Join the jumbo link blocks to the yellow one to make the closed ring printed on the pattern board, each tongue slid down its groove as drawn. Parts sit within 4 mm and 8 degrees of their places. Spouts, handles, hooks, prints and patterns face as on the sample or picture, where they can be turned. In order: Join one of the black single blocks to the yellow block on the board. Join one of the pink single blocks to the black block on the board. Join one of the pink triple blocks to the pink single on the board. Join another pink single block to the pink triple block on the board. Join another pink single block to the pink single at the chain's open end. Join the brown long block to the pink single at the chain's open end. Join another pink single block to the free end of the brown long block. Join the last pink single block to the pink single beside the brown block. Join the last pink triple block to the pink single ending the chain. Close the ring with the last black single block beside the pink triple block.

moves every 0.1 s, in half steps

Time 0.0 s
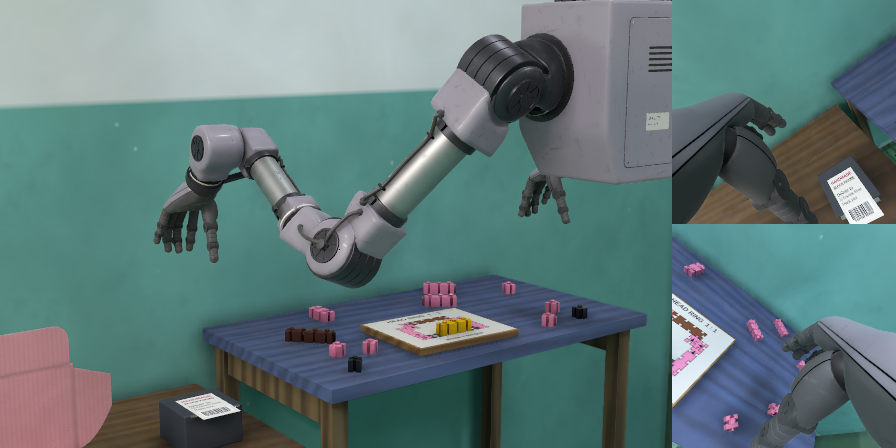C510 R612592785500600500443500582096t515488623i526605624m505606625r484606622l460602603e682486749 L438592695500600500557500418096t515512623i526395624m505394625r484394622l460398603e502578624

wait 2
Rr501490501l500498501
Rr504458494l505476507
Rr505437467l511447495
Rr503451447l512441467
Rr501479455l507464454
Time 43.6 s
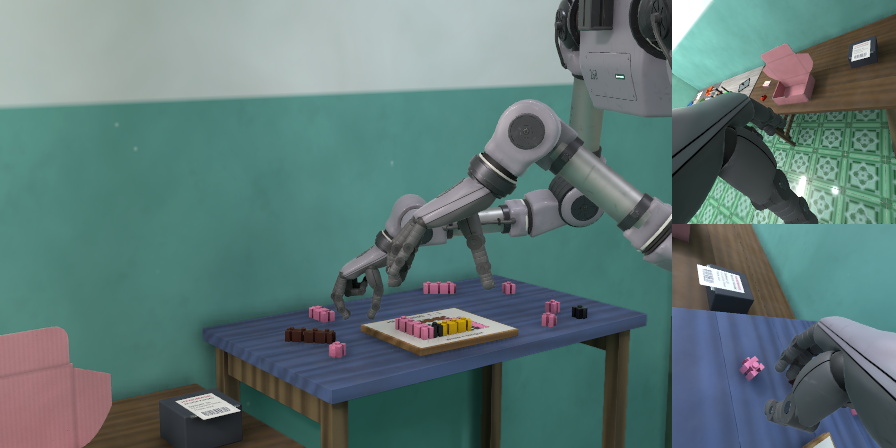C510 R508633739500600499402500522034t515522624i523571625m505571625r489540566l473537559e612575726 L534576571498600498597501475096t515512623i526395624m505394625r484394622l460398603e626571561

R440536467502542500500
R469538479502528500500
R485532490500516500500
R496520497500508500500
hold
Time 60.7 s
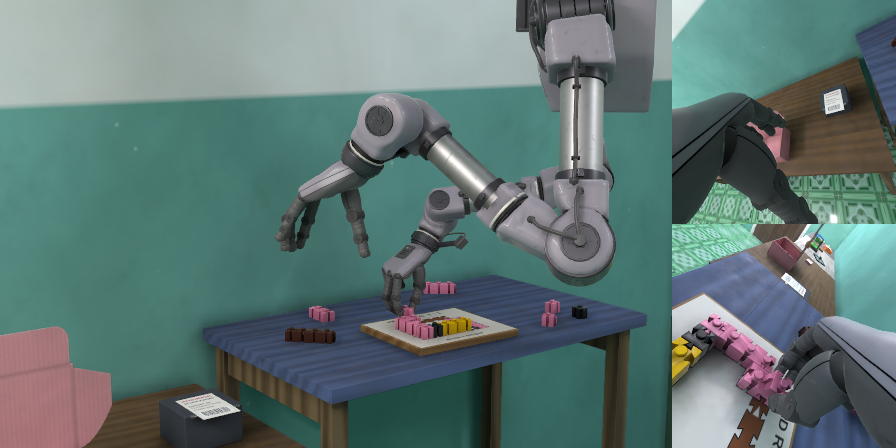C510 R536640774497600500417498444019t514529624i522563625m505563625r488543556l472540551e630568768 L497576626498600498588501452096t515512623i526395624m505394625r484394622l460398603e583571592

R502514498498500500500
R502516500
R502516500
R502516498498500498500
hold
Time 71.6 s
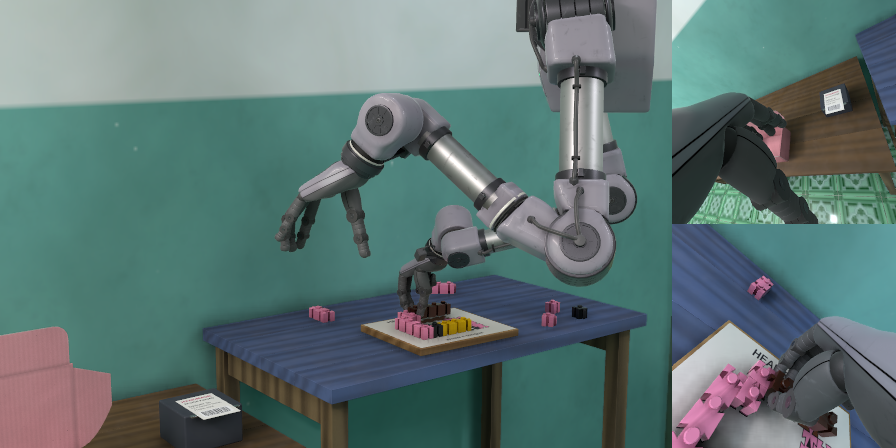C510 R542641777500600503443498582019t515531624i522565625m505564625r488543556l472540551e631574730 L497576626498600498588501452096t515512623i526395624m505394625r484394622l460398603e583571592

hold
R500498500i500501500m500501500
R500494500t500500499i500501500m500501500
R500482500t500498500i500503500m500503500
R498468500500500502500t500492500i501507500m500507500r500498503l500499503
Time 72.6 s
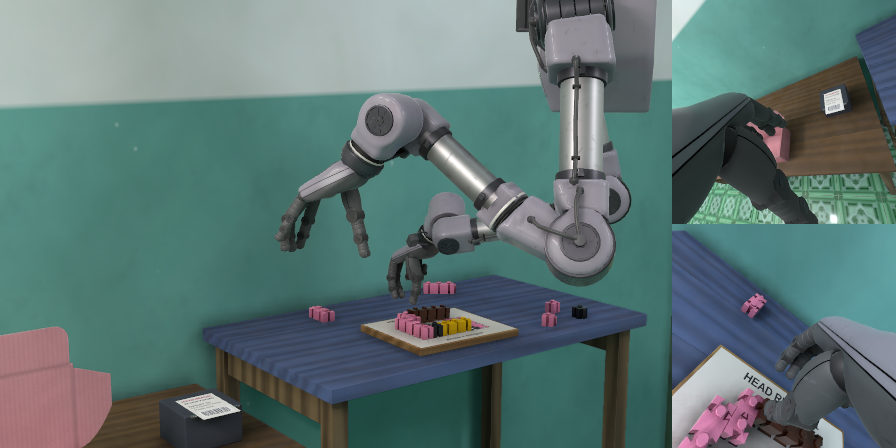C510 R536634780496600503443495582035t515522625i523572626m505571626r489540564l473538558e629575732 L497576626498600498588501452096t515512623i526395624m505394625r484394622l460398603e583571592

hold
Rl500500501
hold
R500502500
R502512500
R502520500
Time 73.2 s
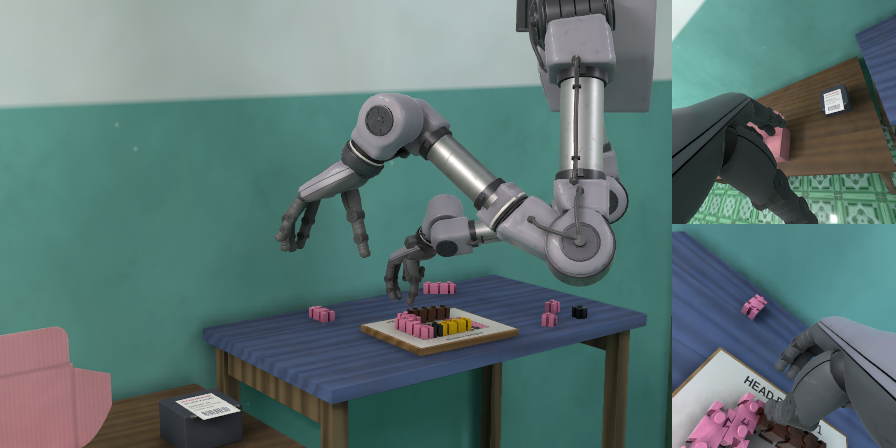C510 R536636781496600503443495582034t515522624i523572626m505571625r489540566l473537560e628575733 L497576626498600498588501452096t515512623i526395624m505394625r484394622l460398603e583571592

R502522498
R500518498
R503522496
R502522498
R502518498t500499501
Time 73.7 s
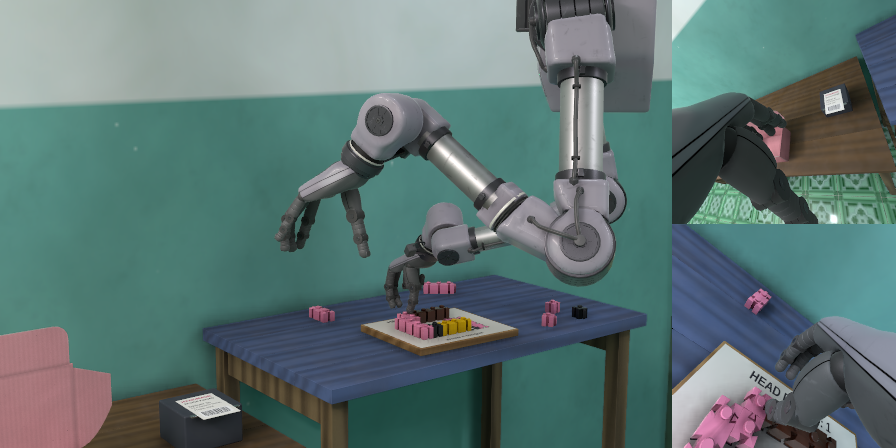C510 R535639780496600503443495582034t515523624i523572626m505571625r489540566l473537560e627575733 L497576626498600498588501452096t515512623i526395624m505394625r484394622l460398603e583571592

hold
R504514499
Rt501499501
R504512499
R504496499
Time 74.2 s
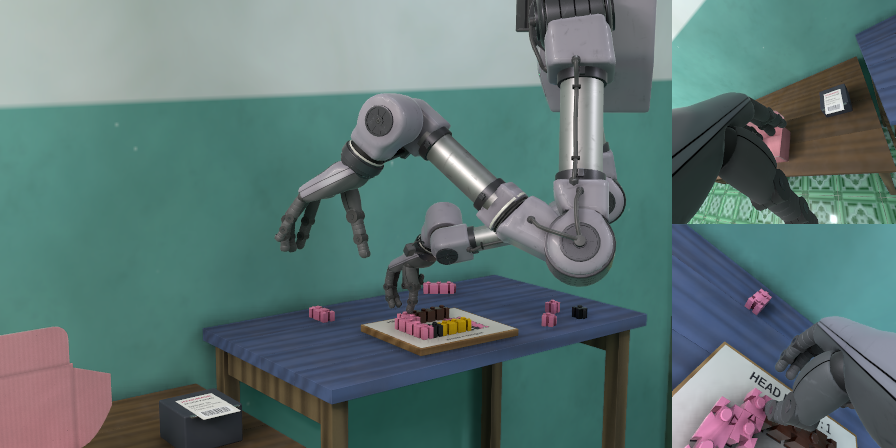C510 R535639780496600503443496582035t514522624i523572626m505571625r489540566l473537560e627575733 L497576626498600498588501452096t515512623i526395624m505394625r484394622l460398603e583571592

R504480499
R502468500
R500466500
R500480500
hold
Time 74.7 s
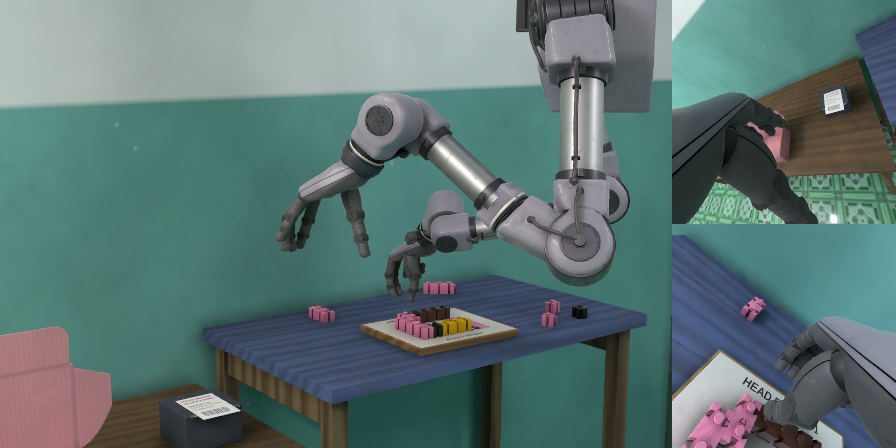C510 R536633780496600503443495582035t515521625i523572626m505571625r489540566l473537560e629575733 L497576626498600498588501452096t515512623i526395624m505394625r484394622l460398603e583571592

hold
R500500500
hold
hold
R500500502
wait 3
B498499501
B490494506
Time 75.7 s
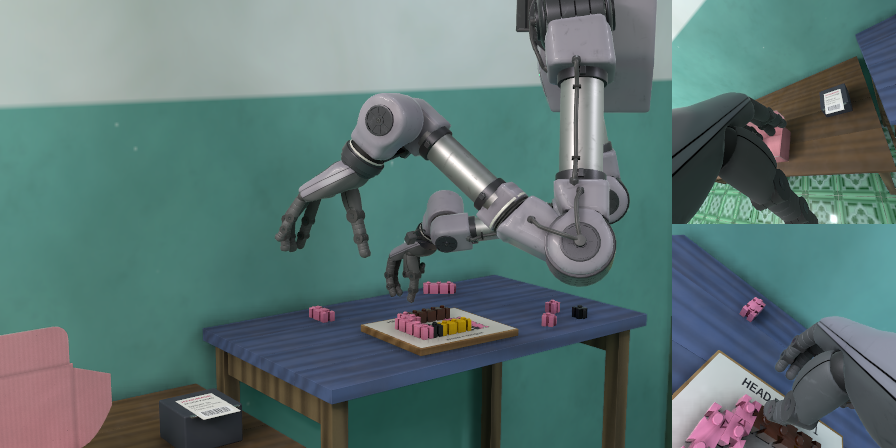C510 R536633780496600503443495582035t515521625i523572626m505571625r489540566l473537560e629575733 L497576625498600498588501452096t515512623i526395624m505394625r484394622l460398603e584571592

B480488512
R506500501 B470482518
B462476523
B454471528
B450469530
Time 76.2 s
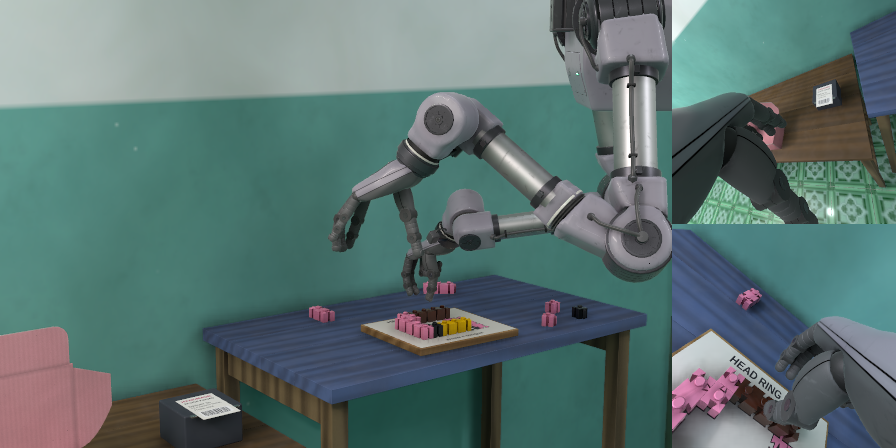C510 R547633783496600503437495578035t515521625i523572626m505571625r489540566l473537560e643575742 L520576625498600498591501458096t515512623i526395624m505394625r484394622l460398603e609571598

B446467533
B446466533
B447466533
B450469530
B455472527
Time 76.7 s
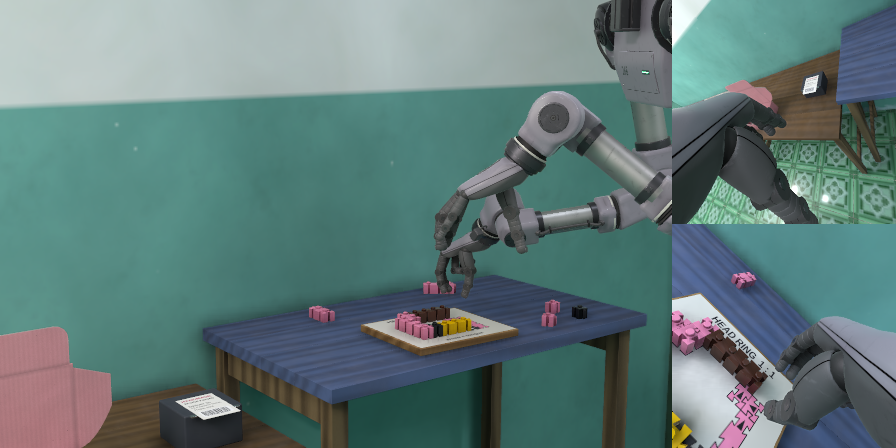C510 R566633788496600503428495569035t515521625i523572626m505571625r489540566l473537560e667575760 L559576629498600498595501470096t515512623i526395624m505394625r484394622l460398603e650571612

B463477523
B470481519
B481488512
B491495506
hold
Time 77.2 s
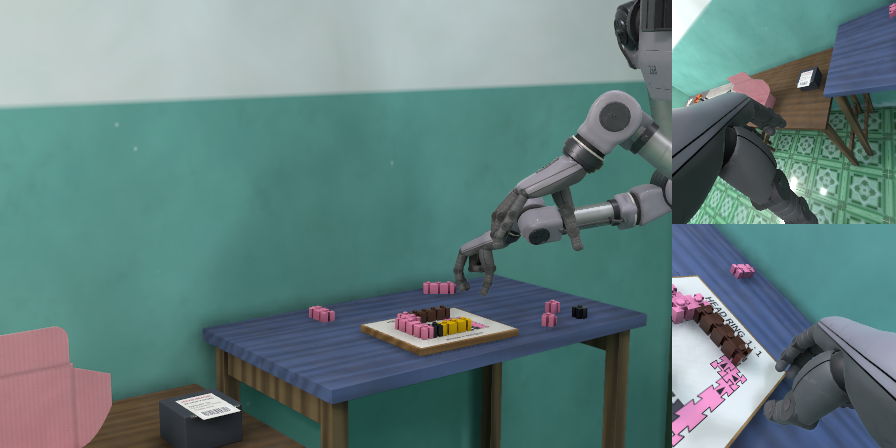C510 R575633792495600502424495565035t515521625i523572626m505571625r489540566l473537560e677575769 L577576632498600498597501476096t515512623i526395624m505394625r484394622l460398603e669571622

hold
hold
hold
hold
R517500508
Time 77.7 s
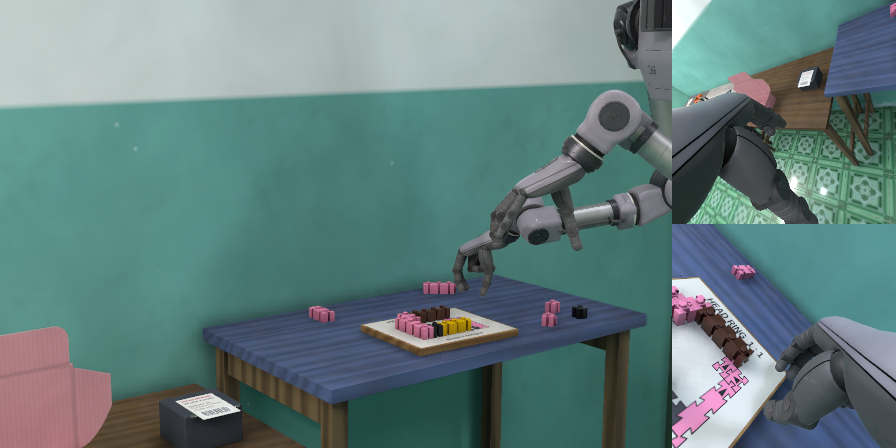C510 R575633791495600502424495565035t515521625i523572626m505571625r489540566l473537560e677575769 L577576632498600498597501475096t515512623i526395624m505394625r484394622l460398603e669571621

R538500518
R566500532498502498500
R589500543
R604500549498502498500
R610502552499502496500
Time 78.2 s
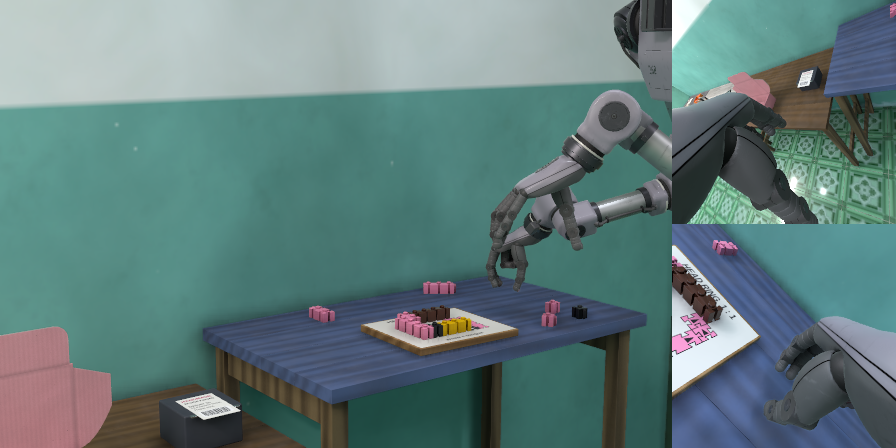C510 R598633802497600501425497566035t515521625i523572626m505571625r489540566l473537560e695567781 L577576632499600498597501475096t515512623i526395624m505394625r484394622l460398603e669571621

R608504552499504496500
R604508549
R589520541498502498500
R570532534498502498500
R542534520
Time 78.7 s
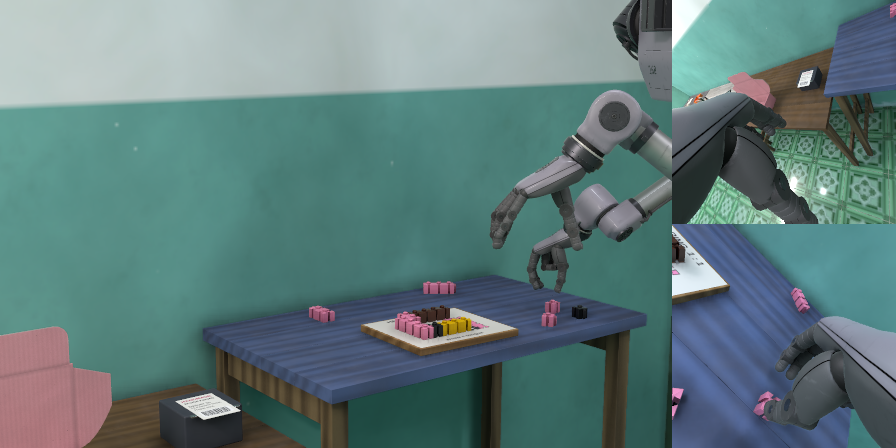C510 R621638813499600500426500568035t515521625i523572626m505571625r489540566l473537560e711550797 L577576632499600498597501475096t515512623i526395624m505394625r484394622l460398603e669571621

R519532509
R506520501500500498500
R500506500
hold
hold
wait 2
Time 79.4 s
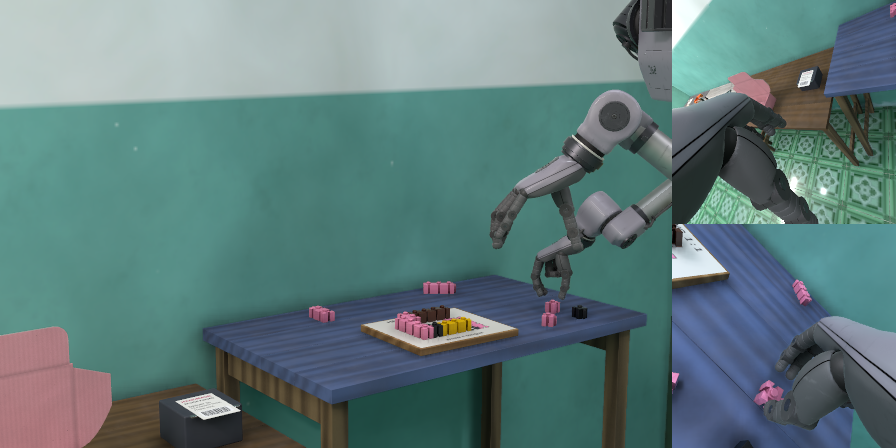C510 R623641813500600500426500568035t515521625i523572626m505571625r489540566l473537560e710550797 L577576632498600498597501475096t515512623i526395624m505394625r484394622l460398603e669571621

hold
R498500500
hold
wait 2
R500512500
R500524498
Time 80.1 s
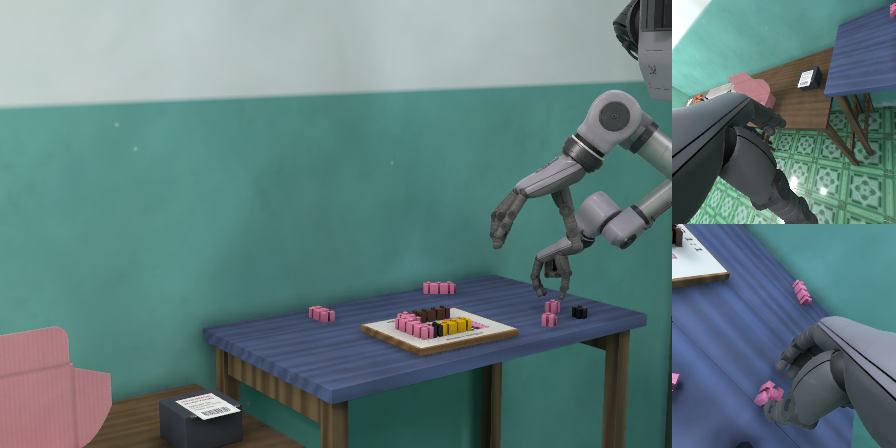C510 R623642813500600500426500568035t515521625i523572626m505571625r489540566l473537560e710551796 L577576632498600498597501475096t515512623i526395624m505394625r484394622l460398603e669571621

R498528498
R500526500t500504500i500497500m500498500
R500516502t500508500i499494500m500495500
R500510500i499494500m500495500
Rt500507500i499494500m500494500
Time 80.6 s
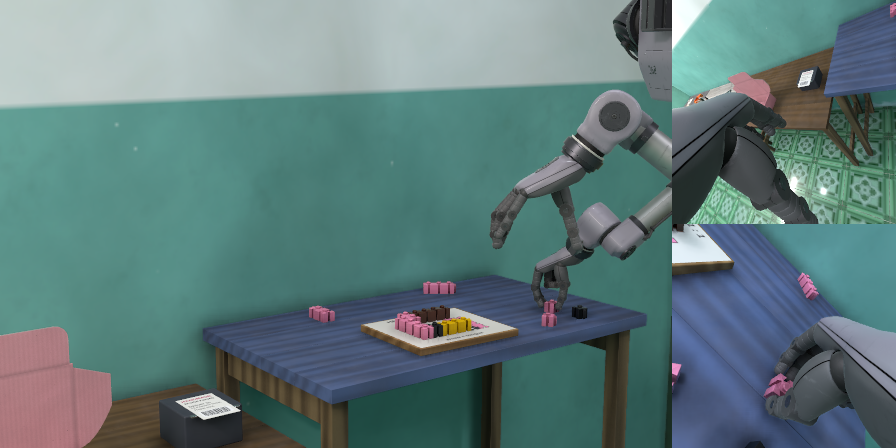C510 R622648813500600500426500568024t515528625i522567626m505567626r489540566l473537560e708554794 L577576632498600498597501475096t515512623i526395624m505394625r484394622l460398603e669571621

Rt500506500i499494500m500494500
Rt500503499i500498499m500499499
Rt501517494i499492497m500494497r500500499l500500499
Rt503530488i499486495m500488494r500500497l500500497
Rt505538482i498481493m500483492
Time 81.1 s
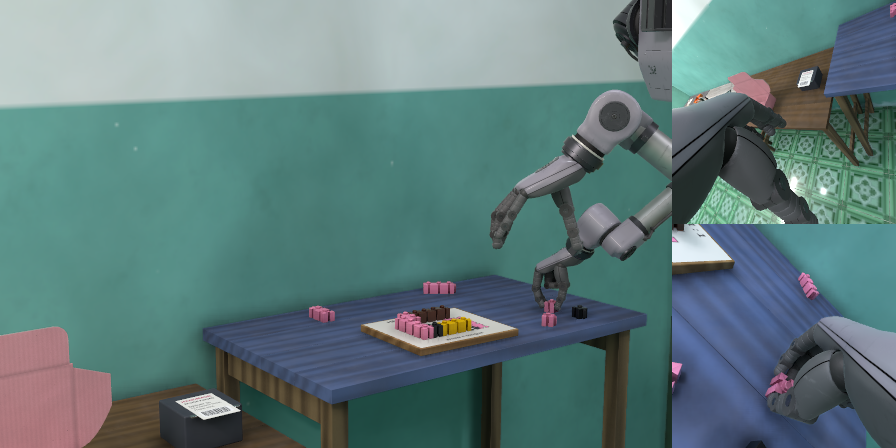C510 R623648813500600500426500568019t515531624i522565625m505565625r489540565l473537558e708554794 L577576632498600498597501475096t515512623i526395624m505394625r484394622l460398603e669571621

R500490500t505536483r500500497l500500497
R500472500t505535484i498480493m500482492r500500497l500500498
R492450497500490500500l500500498
R479428489500474500500t504531486i499483494m500483493r500500497l500500498
R455426477500460500500t503525491i499486496m500487495l500501498
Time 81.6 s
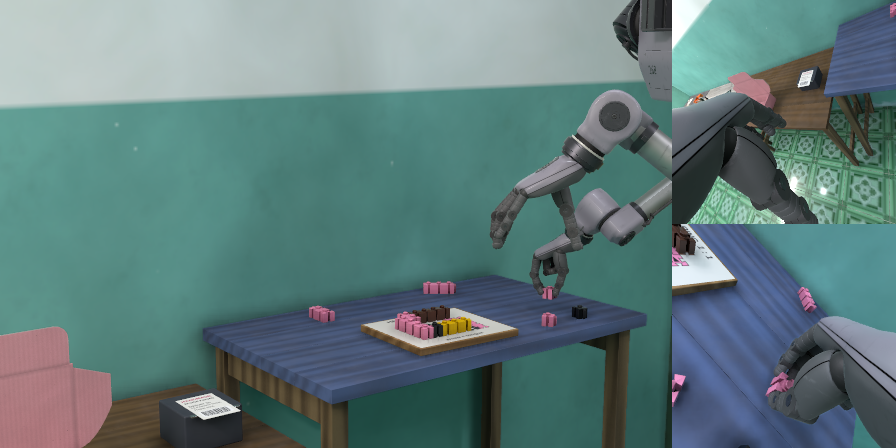C510 R620637812500600500420500561018t515532624i522564625m505565625r489540560l473537554e711548799 L577576632499600498597501475096t515512623i526395624m505394625r484394622l460398603e669571621

R429446462500450500500r500501497l500501498
R406470450500444500500l500501498
R397488443500438500500i499485495r500501498
R391496442500434500500t504529488i499483494m500486494r500501499l500501499
R389498440500432500500t505533485i499482493m500485493r500501499
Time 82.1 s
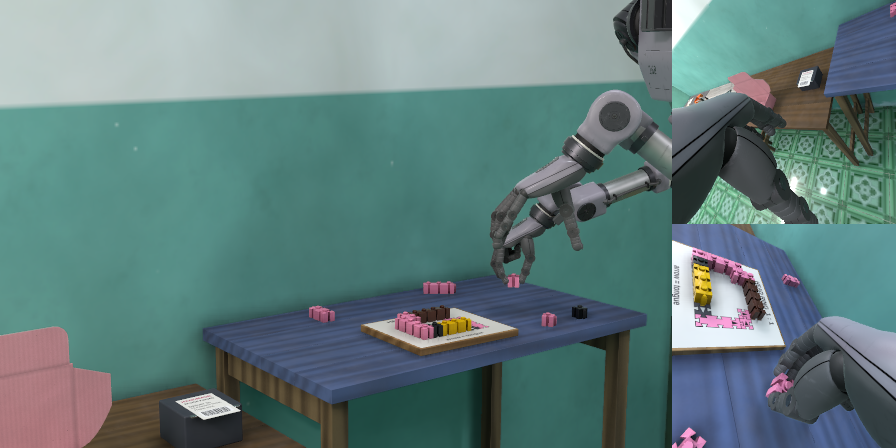C510 R596630799500600500401500511019t515531625i522565626m505564625r488542557l473539552e698558800 L577576632498600498597501476096t515512623i526395624m505394625r484394622l460398603e669571621

R391500442500434500500t505536483i498480492m500483492r500501499l500501499
R391500440500434500500l500501499
R395506443500440500500t505535484
R406518450498448500500
R429526462498460500500
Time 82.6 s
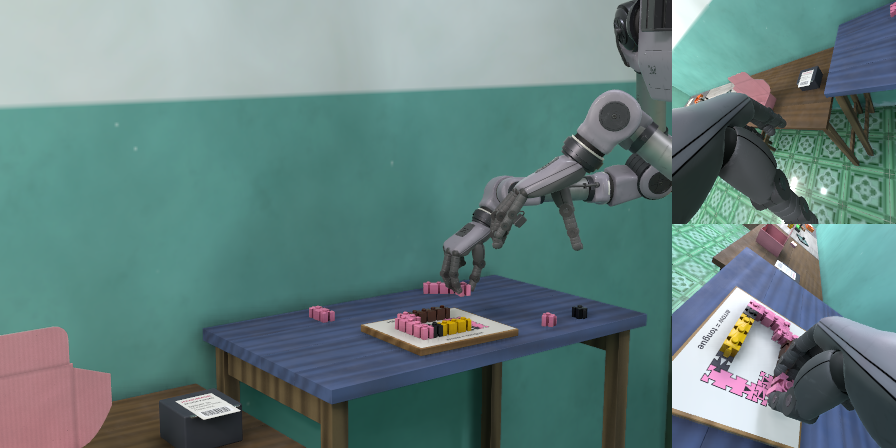C510 R567631784500600500410500455018t515531624i522565625m505564625r488543556l472540551e668572794 L577576632498600498597501476096t515512623i526395624m505394625r484394622l460398603e669571622

R461526478500476500500
R485524490500488500500
Rt505532486i498482493m500485493
Rt504525490i499485495m500488495
hold
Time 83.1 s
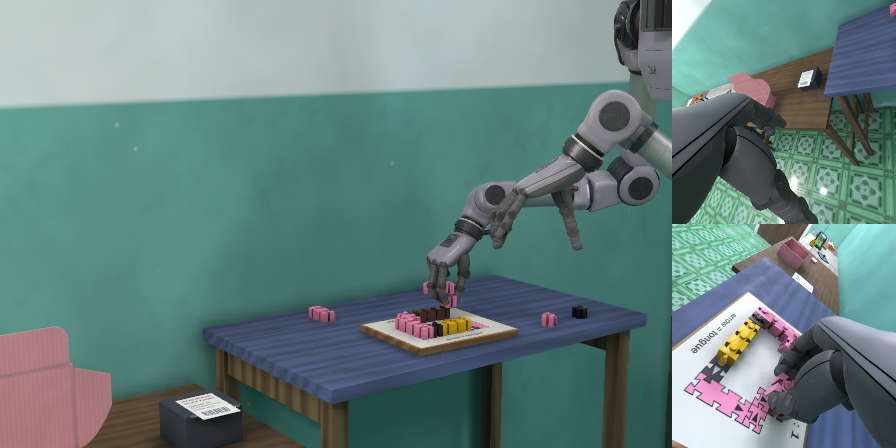C510 R561636781500600500416500445018t515531624i522565625m505564625r488543556l472540551e660574791 L577576632498600498597501475096t515512623i526395624m505394625r484394622l460398603e669571621

hold
hold
R500502500500498500500
R502506502496494499500
R502508502492490499500
R502510502494492499500
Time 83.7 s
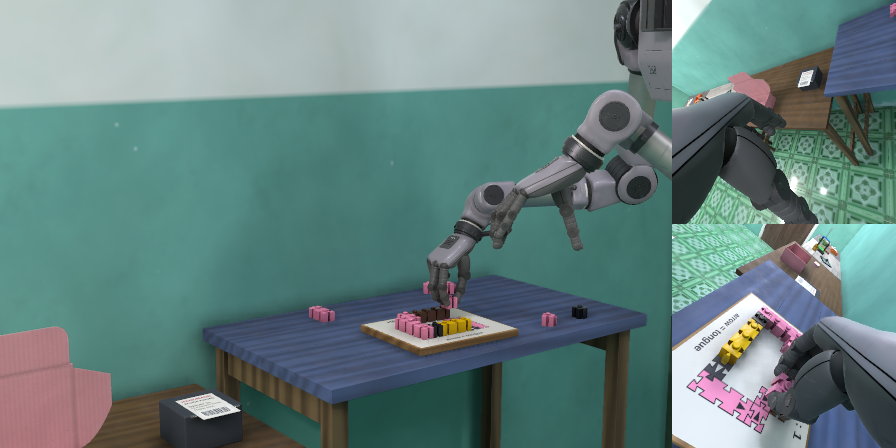C510 R562636781500600498418499443019t515531624i522565625m505564625r488543556l472540551e659573793 L577576632499600498597501475096t515512623i526395624m505394625r484394622l460398603e669571621

R500510500496496499500
R500510498
R500508502
R500508500500500498500
R500508500
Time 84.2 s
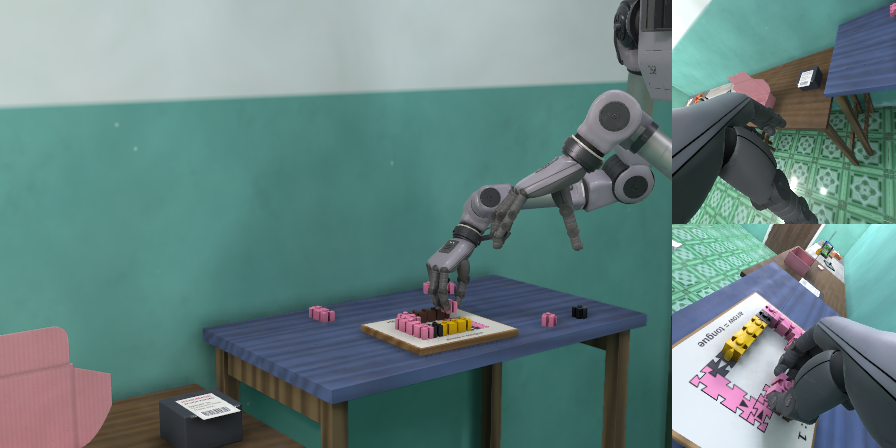C510 R562639781501600495420498440019t515531624i522565625m505564625r488543556l472540551e657573793 L577576632498600498597501475096t515512623i526395624m505394625r484394622l460398603e669571621

R500508500
R502508500
R502508500
R502510500
R500510500500500502500
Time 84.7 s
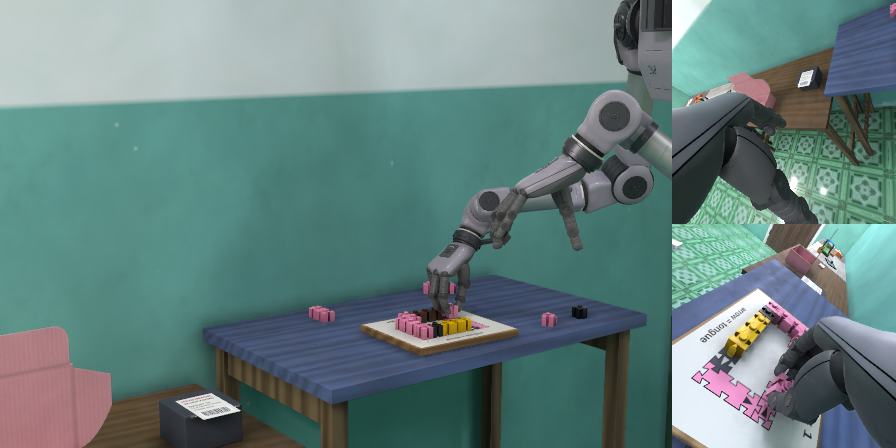C510 R562642781502600495420499440019t515531624i522565625m505564625r488543556l472540551e657573793 L577576632498600498597501475096t515512623i526395624m505394625r484394622l460398603e669571621

R500510498502500502500
R500510498
R500510500
R500506502
Rt503527490i499484495
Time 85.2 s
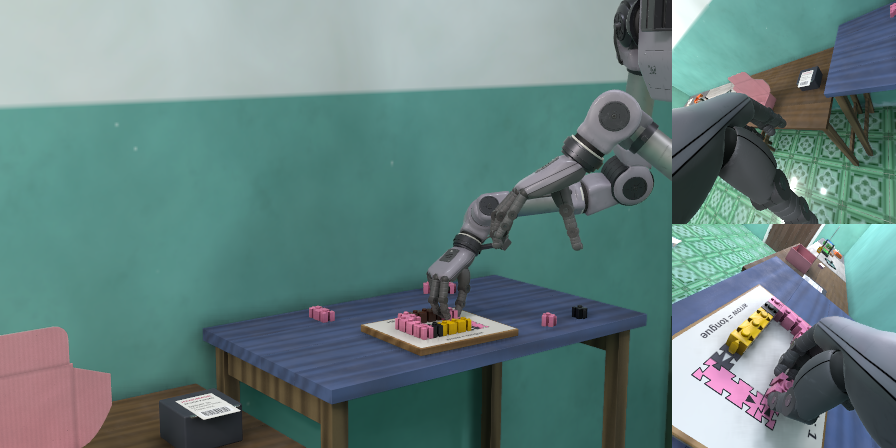C510 R562644781500600496420498440019t515531624i522565625m505564625r488543556l472540551e657574791 L577576632498600498597501475096t515512623i526395624m505394625r484394622l460398603e669571621

Rt504531487i499482494m500486494
Rt504534485i498481493m500484493
Rt504529488i499483494m500487494
Rt501511497i499494498m500495498
R502500500t500499500i500501500m500501500
hold
Rt500499500i500501500m500501500
R500500498
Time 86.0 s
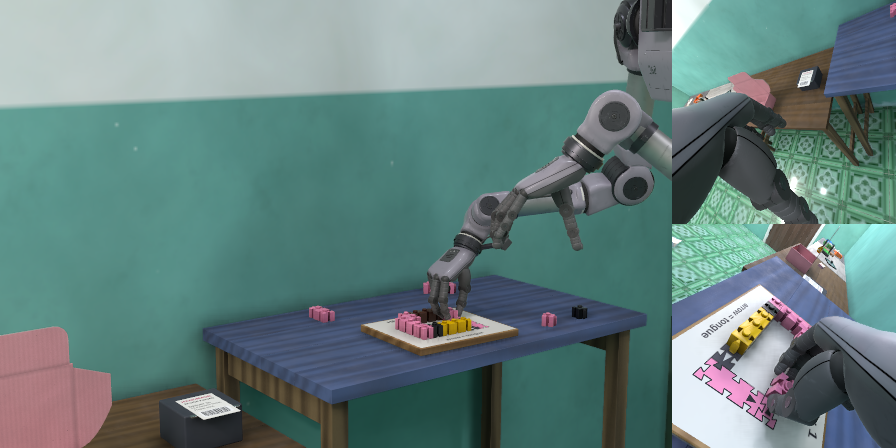C510 R562644781501600496420498440023t515529625i522567626m505566625r488543556l472540551e657574791 L577576632498600498597501475096t515512623i526395624m505394625r484394622l460398603e669571621

R502496498t500498500i500502500m500502500
R502482498t500493500i501506500m500506500r500499502l500499502
R502466500t500493500m500506500r500498506l501498505
R518456503502492500500i500502500m500504500r500498508l501498506
R544452504502484500500t500499500m500501500r500498506l500499505
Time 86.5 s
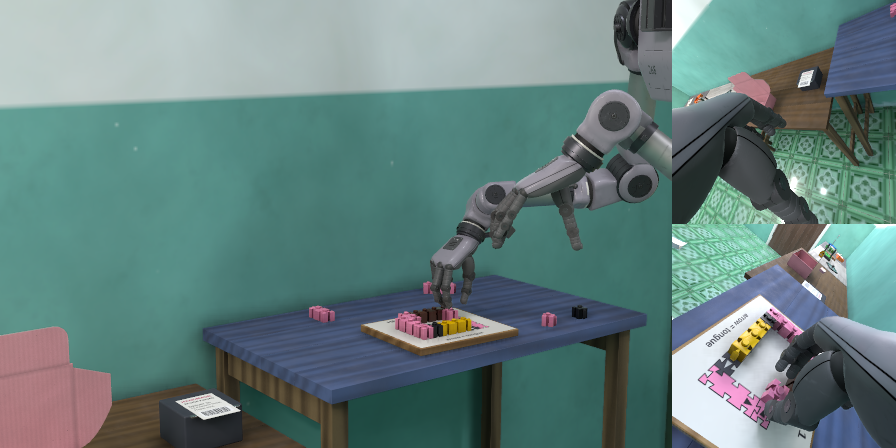C510 R565636781500600497422498437036t515522625i523572626m505572625r489540563l473538556e660573794 L577576632498600498597501475096t515512623i526395624m505394625r484394622l460398603e669571621

R576466509500476500500m500499500r500499504l500500504
R601482512500468500500
R617492515500462500500r500500502
R619498515502460500500
R619504513502460500500
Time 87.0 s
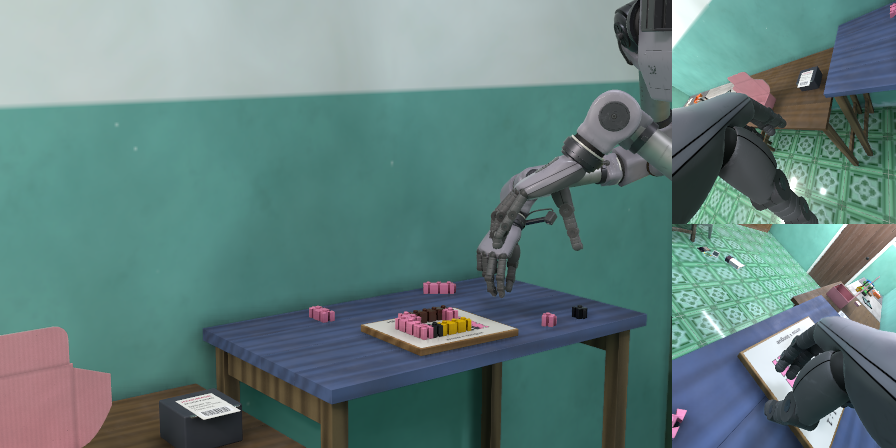C510 R594632784500600500446500416035t515522625i523571626m505571625r489540566l473538559e679560812 L577576632499600498597501475096t515512623i526395624m505394625r484394622l460398603e669571621

R617510513500462500500
R599524512500468500500
R577536511500476500500
R546540505500484500500
R520534503500490498500
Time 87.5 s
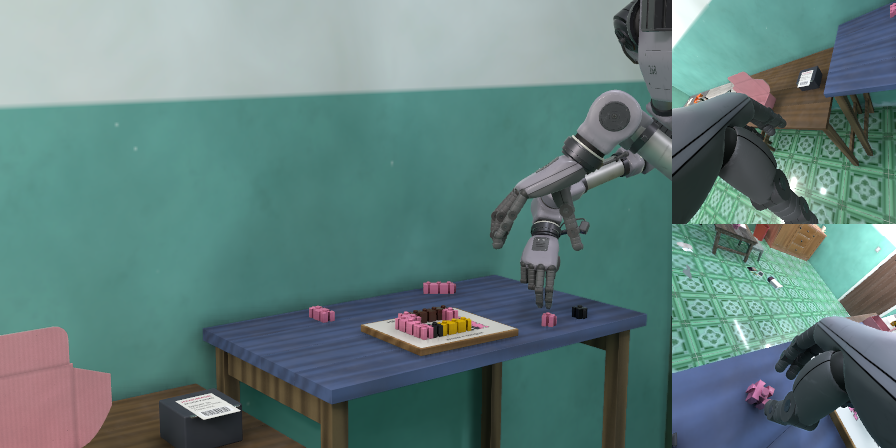C510 R615640786499600500467500405035t515522625i523571626m505571625r489540566l473538559e690551818 L577576632499600498597501476096t515512623i526395624m505394625r484394622l460398603e669571621

R504518501
R500506500500498500500
hold
hold
R498512500
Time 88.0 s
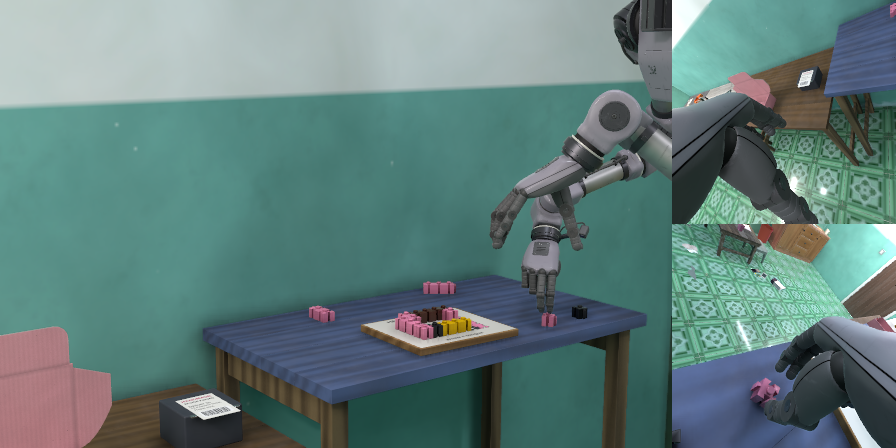C510 R615641786500600500469500405035t515522625i523571626m505571625r489540566l473538559e689552817 L577576632498600498597501475096t515512623i526395624m505394625r484394622l460398603e669571621

R498524500
R500528498
R500524500t500503500i500497500m500499500
R500518500t500506500i499494500m500495500
R500510500i499494500
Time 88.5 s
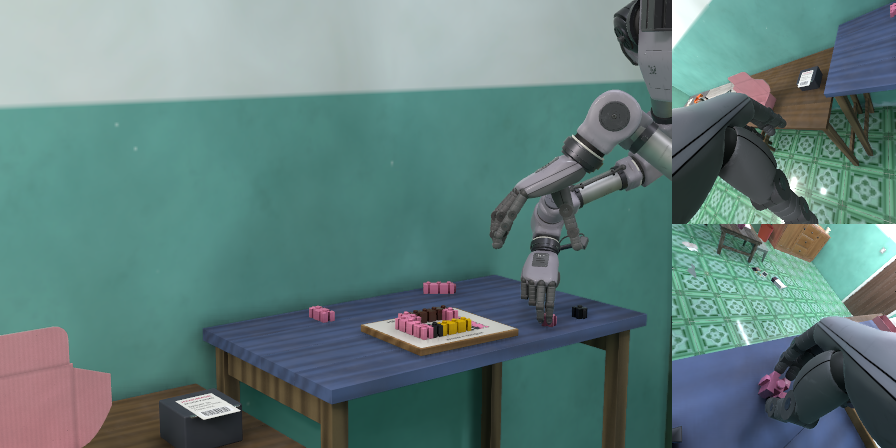C510 R615647786500600500469500405030t515525625i522568626m505570625r489540566l473538559e688557812 L577576632498600498597501476096t515512623i526395624m505394625r484394622l460398603e669571621

Rt500505500i499494500m500495500
Rt500505500i499494500m500495500
R500500500t500500499i500498499m500495500
Rt500503499i500497499m500499500
Rt502517495i499491497m500495497r500500498l500500499
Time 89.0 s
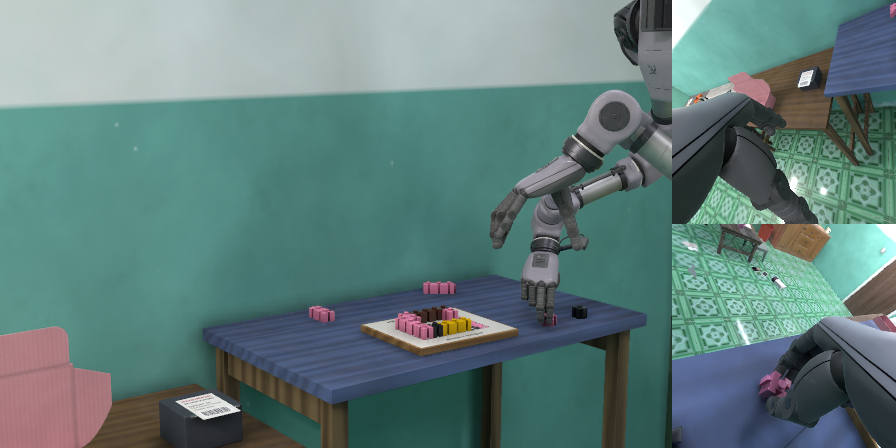C510 R615648786500600500469500405022t515527625i522563625m505564626r489540566l473538559e688557811 L577576632498600498597501475096t515512623i526395624m505394625r484394622l460398603e669571621

Rt503530489i499485495m500489494r500500497l500500497
R500496500t505538484i498481493m500484493r500500497
R500482500500502500500t505536484i498480493m500484493r500500497l500500498
R498464500500508500500r500500497l500500498
R492446501500532498500i498480492r500500497l500500498
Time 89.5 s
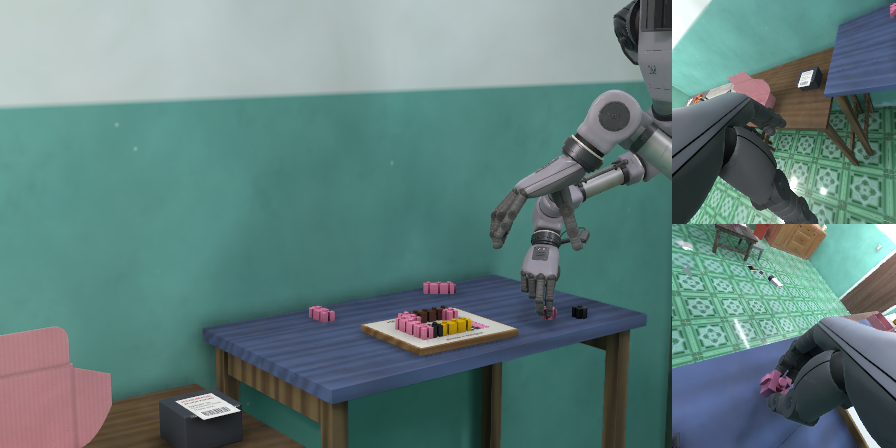C510 R614642786500600500463500407019t514530624i522563626m505564625r489540561l473538555e689554814 L577576632498600498597501475096t515512623i526395624m505394625r484394622l460398603e669571621

R482436501500556498500r500500497l500500498
R468444499500568500500
R454456497500572502500r500501498l500501498
R446472496500572502500
R442484498500574502500
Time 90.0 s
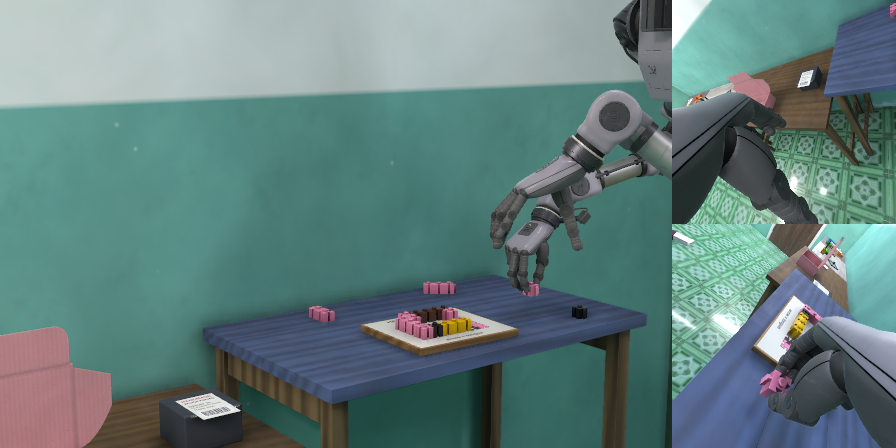C510 R603630786501600499414500448019t514530624i522563626m505564625r488541558l473539553e697551811 L577576632498600498597501476096t515512623i526395624m505394625r484394622l460398603e669571621

R438492497502574502500r500501498l500501498
R440498497502572500500
R439500499502576500500
R442502498502574500500r500502499l500501500
R440502497502574500500
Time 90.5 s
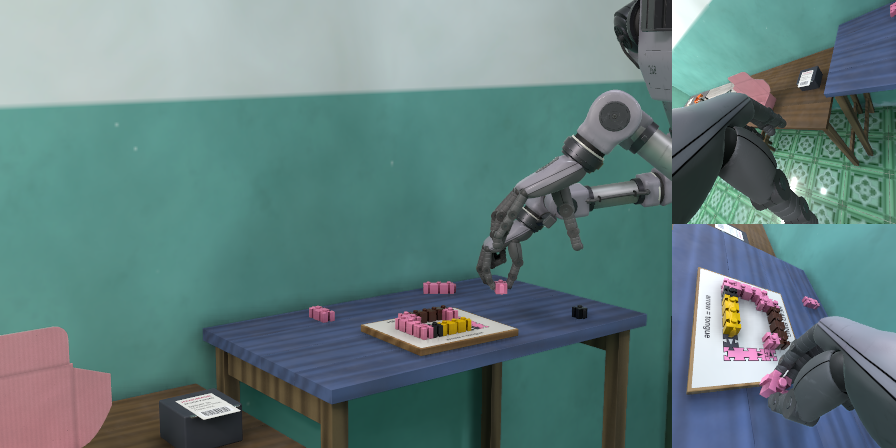C510 R587629786500600499401500514019t514530624i522563626m505564625r488543555l472540551e693567783 L577576632498600498597501476096t515512623i526395624m505394625r484394622l460398603e669571621

R438502497502574500500
R434504497502576500500
R434508497502574498500
R436516497502570498500
R442524498502562500500
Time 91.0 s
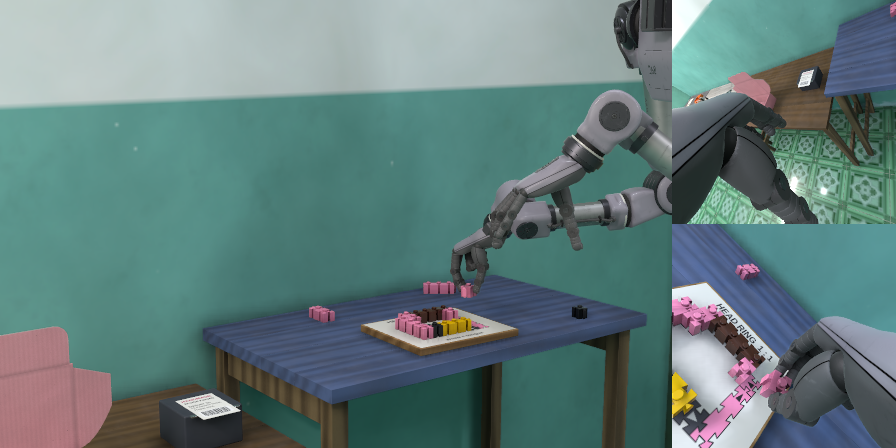C510 R572631786500600499427500568019t514530624i522563626m505564625r488543555l472540551e671576763 L577576632498600498597501476096t515512623i526395624m505394625r484394622l460398603e669571621

R462526497502544500500
R482522497500526500500
R496514499500512500500
hold
R500502500
